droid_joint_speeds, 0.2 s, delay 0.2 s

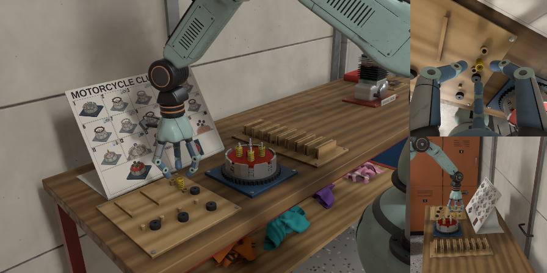R joints -21 41 92 -3 42 120, 504 195 903, 0 0 -100, -12 -99 0, 44, tips 0 -30 146, 26 15 147, -26 15 147. Torso joints 306. Base. Camera -214 694 1334, 72 -59 -37, -65 -75 -6

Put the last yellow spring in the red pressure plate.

[-0.01, 0.10, 0.03, -0.08, -0.13, 0.08, 0.87, 0.000, 0.035, 0.000, -0.025, -0.015, 0.000, 0.030, -0.015, 0.000, 0.000, 0.000, 0.000, 0.00]
